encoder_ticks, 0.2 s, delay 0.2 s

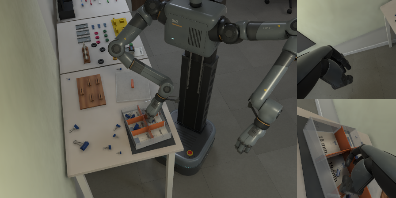R joints 51 34 -109 110 11 -89 115, 385 -56 43, -5 -23 -97, 99 -10 -3, 13, tips 17 25 107, 25 63 109, 6 44 66, -13 42 58. L joints 30 117 -60 119 111 -18 -11, 462 471 260, -1 -1 -100, -96 28 1, 15, tips 17 -31 123, 25 -63 125, 6 -63 125, -13 -41 67. Torso joints 781. Base. Camera 1275 520 1383, -56 -37 -74, -53 85 -3
2633,2435,809,3300,2176,1037,3352,13,17,25,107,25,63,109,6,44,66,-13,42,58,2384,3377,1361,3398,3309,1849,1927,15,17,-31,123,25,-63,125,6,-63,125,-13,-41,67,781,0,0,2048

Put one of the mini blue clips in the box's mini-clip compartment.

2698,2499,842,3369,2211,1056,3281,10,17,28,107,25,65,109,6,44,72,-13,40,64,2383,3374,1362,3397,3303,1849,1931,15,17,-31,123,25,-63,125,6,-63,125,-13,-41,67,783,0,0,2048
